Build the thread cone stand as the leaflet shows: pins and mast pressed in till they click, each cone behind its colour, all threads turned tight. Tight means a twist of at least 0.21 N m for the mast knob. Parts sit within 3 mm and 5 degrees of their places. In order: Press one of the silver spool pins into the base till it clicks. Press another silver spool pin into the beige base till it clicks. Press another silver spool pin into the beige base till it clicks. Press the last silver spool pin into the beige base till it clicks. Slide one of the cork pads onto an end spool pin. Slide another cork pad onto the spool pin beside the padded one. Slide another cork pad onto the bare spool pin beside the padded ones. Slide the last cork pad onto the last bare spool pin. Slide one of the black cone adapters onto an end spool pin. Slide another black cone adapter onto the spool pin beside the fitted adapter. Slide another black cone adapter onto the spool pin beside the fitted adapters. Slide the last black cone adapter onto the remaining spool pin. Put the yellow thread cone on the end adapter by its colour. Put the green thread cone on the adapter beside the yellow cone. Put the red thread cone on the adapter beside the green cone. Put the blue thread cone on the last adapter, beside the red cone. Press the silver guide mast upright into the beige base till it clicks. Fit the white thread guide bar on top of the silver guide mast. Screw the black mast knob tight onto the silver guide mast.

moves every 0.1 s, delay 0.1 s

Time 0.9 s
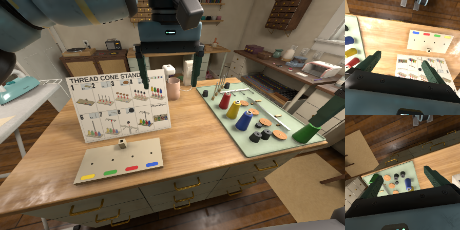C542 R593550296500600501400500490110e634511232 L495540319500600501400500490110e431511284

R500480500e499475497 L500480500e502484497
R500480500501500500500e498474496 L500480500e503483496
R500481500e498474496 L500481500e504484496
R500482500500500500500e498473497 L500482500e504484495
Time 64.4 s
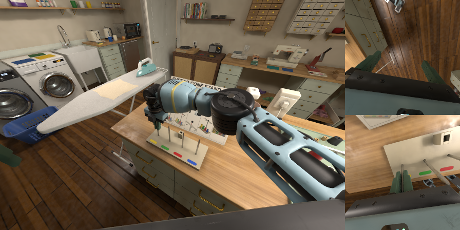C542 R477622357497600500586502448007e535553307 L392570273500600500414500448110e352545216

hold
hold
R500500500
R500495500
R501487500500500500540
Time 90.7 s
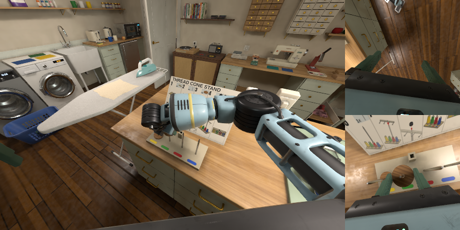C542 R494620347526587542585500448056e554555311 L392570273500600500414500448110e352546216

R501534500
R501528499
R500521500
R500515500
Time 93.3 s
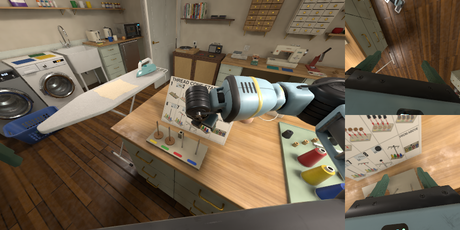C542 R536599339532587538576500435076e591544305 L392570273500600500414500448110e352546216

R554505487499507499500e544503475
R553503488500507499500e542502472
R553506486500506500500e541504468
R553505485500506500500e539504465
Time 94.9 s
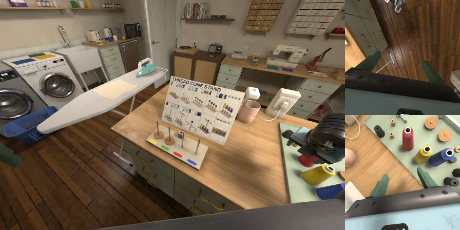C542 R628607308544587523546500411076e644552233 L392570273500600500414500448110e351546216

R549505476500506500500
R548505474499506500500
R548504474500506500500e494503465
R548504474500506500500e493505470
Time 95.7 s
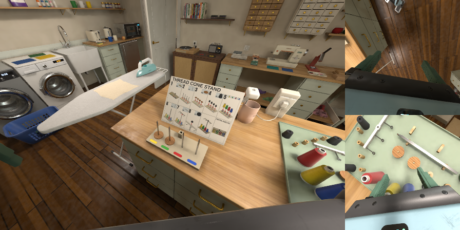C542 R671613286547587515529500404076e640555202 L392570273500600500414500448110e352546216

R530534482500504500500e499503498
R520538489500503499500e501503503
R510535494e502503507
R503524498e501504504
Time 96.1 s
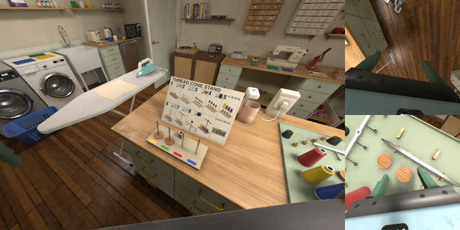C542 R683628278548587511524499403076e639556200 L392570273500600500414500448110e351545216

R500512499
hold
hold
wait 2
R500507501
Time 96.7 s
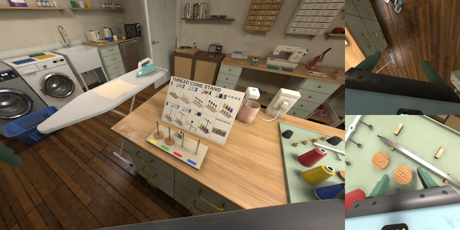C542 R683633278549587512524500403076e639558201 L392570273500600500414500448110e352546216

R501515502
R501519502500500501500
R501518501501500501460
R500511501501500500460
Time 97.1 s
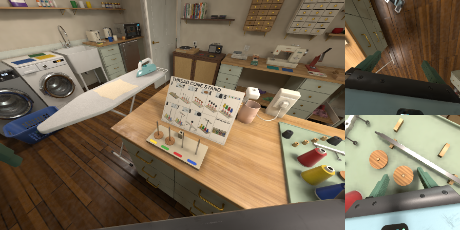C542 R683638278548587511524500403076e640558204 L392570273500600500414500448110e352546216

R500505500500500500460
R500501500500500500460
R500501500500500500490
R500501500500500500490
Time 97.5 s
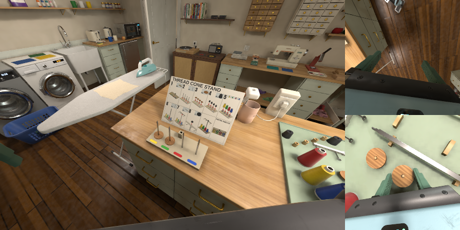C542 R684641279548587512524500403056e641558206 L392570273500600500414500448110e352546216

R500501500500500500490
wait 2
R500493500
R500482500
R499468501e496499487
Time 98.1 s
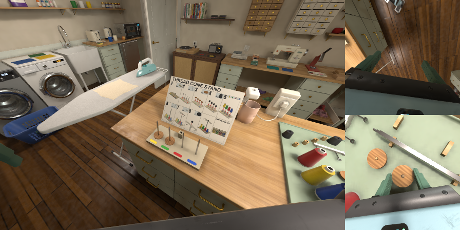C542 R683638279548587512524500403056e640558205 L392570273500600500414500448110e351546216

R496458502e496498487
R490453506500499500500e497495490
R483454510500497500500e499494496
R473463516499496500500e501497502
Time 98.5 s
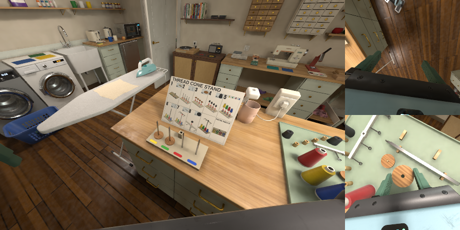C542 R680620280548587513525501403056e639556200 L392570273500600500414500448110e352545216

R465471522499495500500
R459484525500494500500
R455493526500494500500
R454497527500494500500
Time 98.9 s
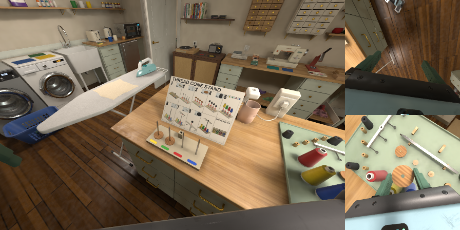C542 R664609290547587517533500406056e640554203 L392570273500600500414500448110e352546216

R454497526500493501500e506501528
R453498525500493501500e505501531
R453498525500494500500e505499536
R453498524500494500500
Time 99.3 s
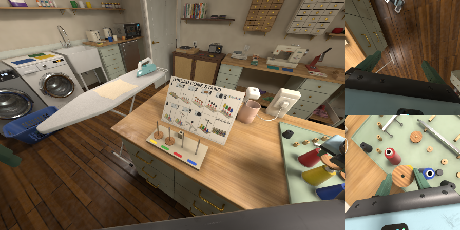C542 R643608301545587521543500410056e643553215 L392570273500600499414500448110e352545216

R453496524501493500500
R452499522500493501500
R451497522500493501500
R451497521500493500500
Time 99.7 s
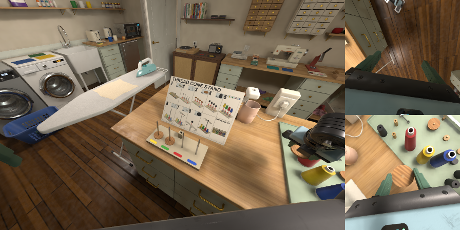C542 R622606312542587526551501414056e644552233 L392570273500600500414500448110e352546216

R450498519500493500500
R450498518500494500500
R450497518500494500500e484493549
R450497516500493501500e478492548
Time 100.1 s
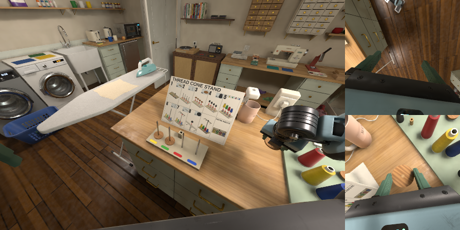C542 R600605320540587530560500420056e639550254 L392570273500600500414500448110e351546216

R449497515500493501500
R449497514500493500500
R449498513500493500500
R448497512500493501500e466495540
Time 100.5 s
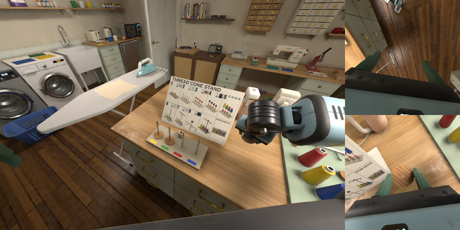C542 R577604327537587534568500427056e629548275 L392570273500600500414500448110e351546216

R448498511500494501500e463494538
R448498510500494500500
R447498509500493500500
R447497509501493500500
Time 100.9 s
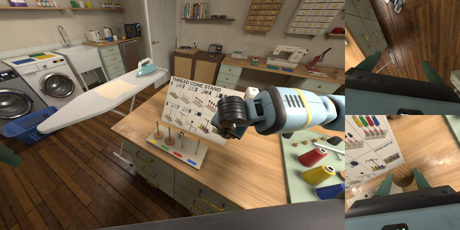C542 R554603332533587537575500433056e612546293 L392570273500600500414500448110e352546216

R448497508501493501500e456497525
R448497508500493501500e456496521
R448497507500493500500e455498518
R449499506500494500500e456500515
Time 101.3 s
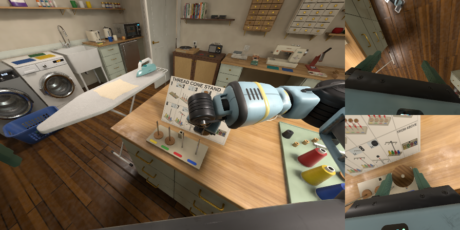C542 R531601336529587541581500442056e593545304 L392570273500600500414500448110e351546216

R454501506500494501500e460501512
R466504504500495501500
R480507502
R491505501
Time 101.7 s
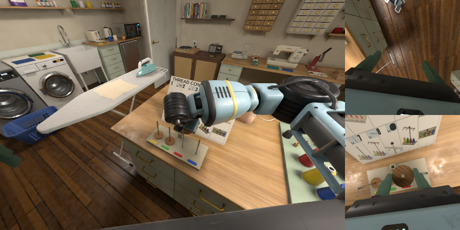C542 R513602337526587542585500448056e576545309 L392570273500600500414500448110e352546216

R498502501500499500500
hold
R500500500
hold
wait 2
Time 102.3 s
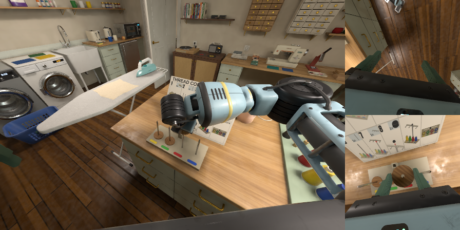C542 R512603338525587543586500449056e574546310 L392570273500600500414500448110e352546216

R498505497
R497511495
R497514497
R499515499
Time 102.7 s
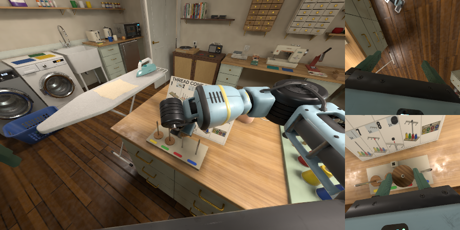C542 R511606337525587543586500449056e573547310 L392570273500600500414500448110e352546216

R501518500
R501523500
R500530500
R500535500
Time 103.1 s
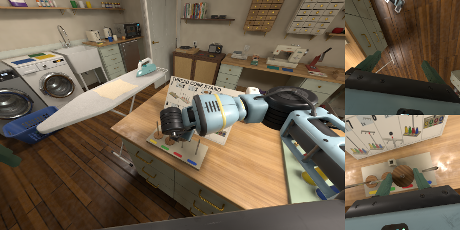C542 R511615337525587543586500449056e572552310 L392570273500600500414500448110e351546216

R500536500
R500535500e495516498
R499528500
R500520500
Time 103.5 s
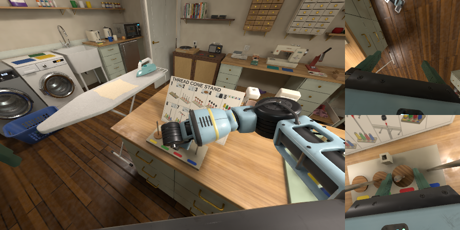C542 R511631337526587543586500448056e570561310 L392570273500600500414500448110e351546216

R500515500
R500510500500500501512
R500505500
R500502500500500500500
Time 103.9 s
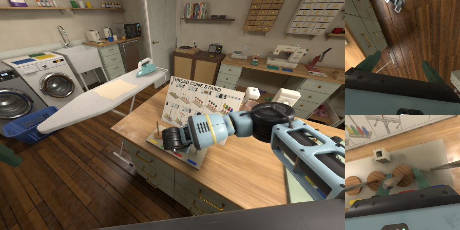C542 R511637337525587543586501448065e570565309 L392570273500600500414500448110e352546216

R500500500
hold
hold
R500495500
R500488500500500500508
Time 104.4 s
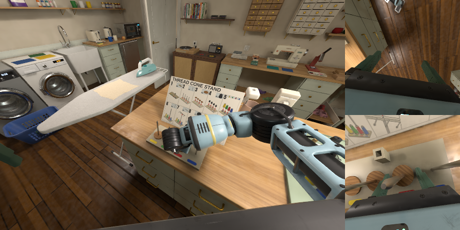C542 R511637337525587543586500448068e569565309 L392570273500600500414500448110e352546216

R500475500
R501463501
R502453501
R504449500e507469501
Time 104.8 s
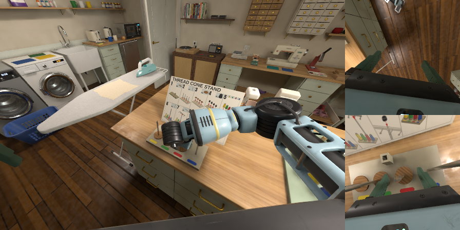C542 R511627337525587543586501449076e571560310 L392570273500600500414500448110e352546216

R511449499500502500500
R520452498500503500500
R533463496500504499500
R544476495500505499500e537478488
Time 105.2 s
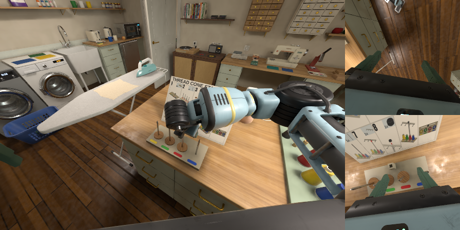C542 R516605337526587543585501447076e578547309 L392570273500600500414500448110e352546216

R551490494499506500500e542479484
R553498493500507500500e545490481
R554504492500507499500e546501478
R554504492500507499500e544503475
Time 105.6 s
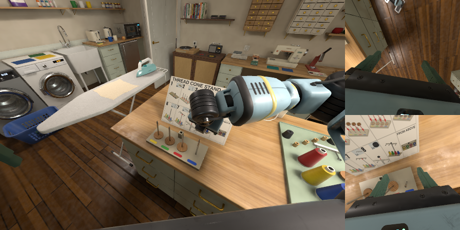C542 R537598333529587540580501440076e596540302 L392570273500600500414500448110e352546216

R554505491499507500500e544504471
R554505491499507500500e542505468
R554503492500507499500e541505464
R554505491500506499500e536507462
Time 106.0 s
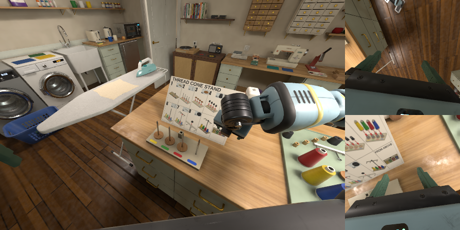C542 R561600330533587536573501432076e616541289 L392570273500600500414500448110e352546216

R553505491500506500500
R553505490500507500500
R553504489500507499500
R553505489500507499500
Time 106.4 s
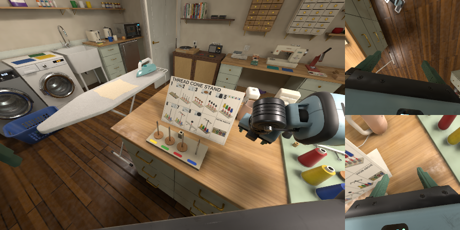C542 R585602326537587533566501425076e632545271 L392570273500600500414500448110e351546216

R553505489500507500500
R553504489500507500500
R553504489500506499500
R553504489499506499500
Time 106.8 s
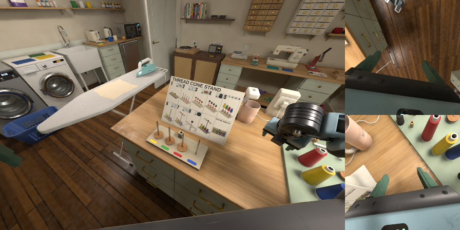C542 R609605321540587529558501418076e641550251 L392570273500600500414500448110e351546216

R553504488500507500500
R553504487500507500500
R553504487500507500500
R552505487500507500500e502507473
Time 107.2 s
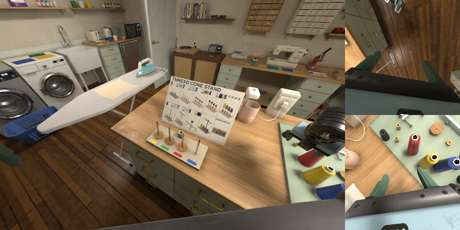C542 R632607315543587525549500413076e644552234 L392570273500600500414500448110e352546216

R552505487500506499500e500508475
R552504487500506499500
R552504486500507500500
R552505486500507500500
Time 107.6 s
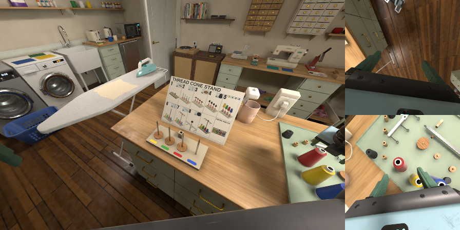C542 R656609309545587520540500409076e644555223 L392570273500600500414500448110e351546216

R552505486500506499500
R551508486500506499500e499503493
R548516487500506500500e500504500
R543525488500506500500e500502503
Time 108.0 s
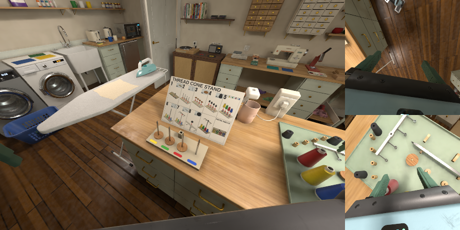C542 R679611303547587515531500405076e643555218 L392570273500600500414500448110e352546216

R532533491500504500500e501500508
R521541494500502500500
R510534498
R503525499500501499500
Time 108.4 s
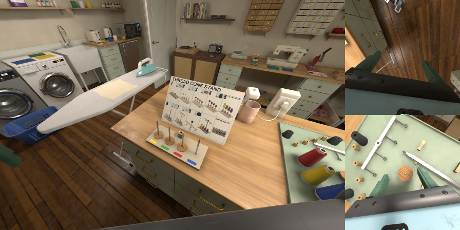C542 R694625298548587512525500403076e644555222 L392570273500600500414500448110e351546216

R500512500
R499504500
hold
hold
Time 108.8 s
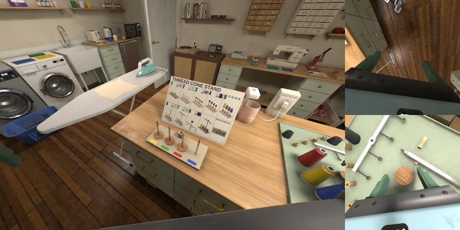C542 R695632298549587512524500403076e644555225 L392570273500600500414500448110e352546216

hold
R500507500
R500515500
R499518500500500501500
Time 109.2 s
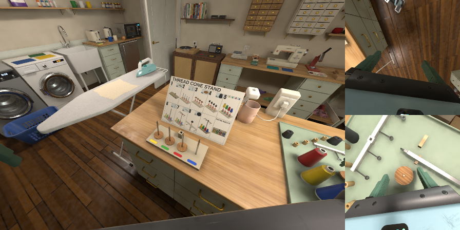C542 R695634298549587512524500403076e644555226 L392570273500600500414500448110e352546216

R499518499500499501460
R500512499501499500460
R500505499500500500460
R500501500500500500460
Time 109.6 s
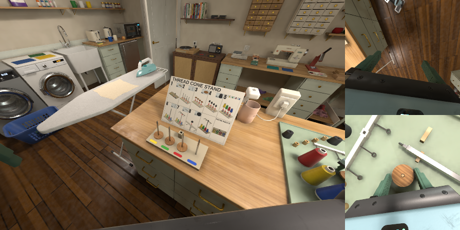C542 R695641298548587513525500403057e644555229 L392570273500600500414500448110e351546216

R500500500500500500490
R500500500500500500490
R500500500500500500490
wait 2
R500491500
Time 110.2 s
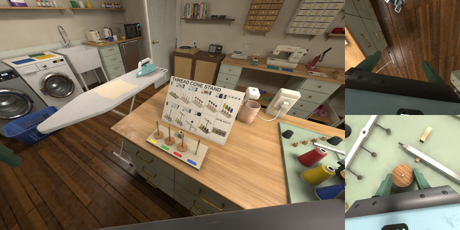C542 R695641298548587512525500403056e644555229 L392570273500600500414500448110e352546216

R500481500
R499468501
R496458502
R490453504500499500500
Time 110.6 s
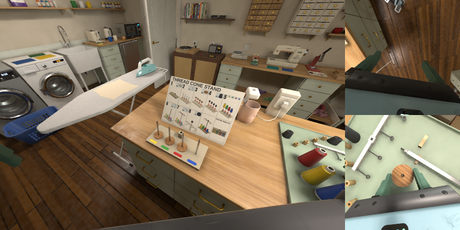C542 R694630298548587513525500403056e644554225 L392570273500600500414500448110e351546216

R483454507500498500500e499502487
R472462511500496500500
R462472514500495500500
R455484516499494500500
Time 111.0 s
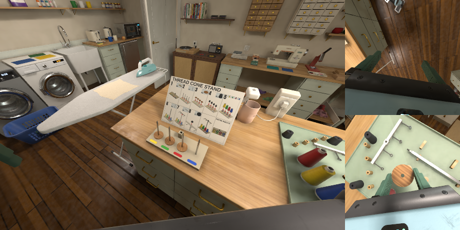C542 R684612302547587515529501404056e643554219 L392570273500600500414500448110e351546216

R451493517499493500500
R450497517500493500500e501501510
R450498517500493500500e501501513
R449498516500493501500e501499517
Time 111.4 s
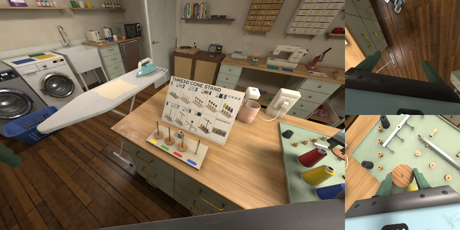C542 R663608309546587519539500408056e644554221 L392570273500600500414500448110e352546216

R449498516500493501500
R449499515500493500500
R449499514500493500500
R449498513500493500500
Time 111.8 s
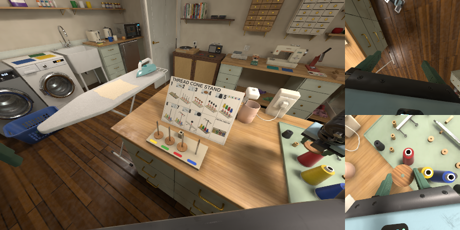C542 R640608316544587524549500413056e644553230 L392570273500600500414500448110e352546216

R449497512500493501500
R449497511500493501500
R448498510500493500500
R448498509500493500500
